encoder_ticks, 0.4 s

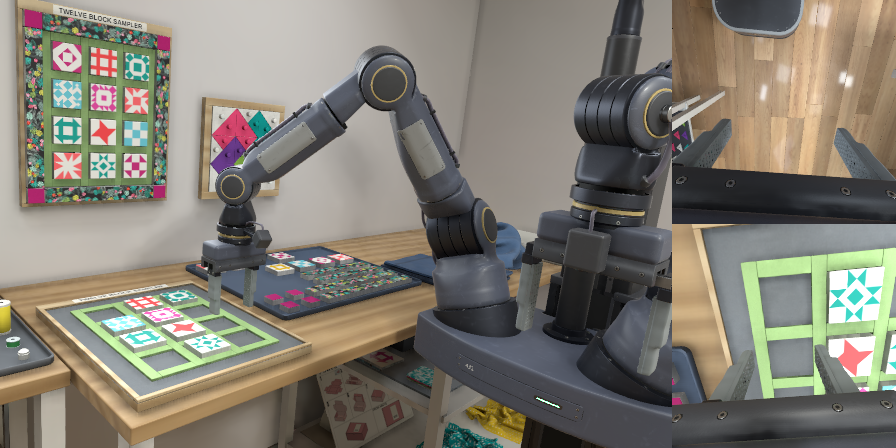R joints -8 38 -57 96 20 49 38, 417 -446 68, 0 0 -100, 100 3 0, 64. L joints -16 15 1 100 -20 72 25, 414 163 229, 0 0 -100, 0 100 0, 110. Torso joints 503. Base. Camera 955 332 421, -70 -69 -19, -71 70 9
1953,2475,1402,3141,2279,2608,2483,64,1862,2219,2063,3190,1816,2868,2335,110,503,0,0,2048

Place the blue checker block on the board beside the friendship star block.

2054,2376,1376,3208,2246,2579,2346,64,1862,2219,2063,3189,1815,2869,2335,110,502,0,0,2048
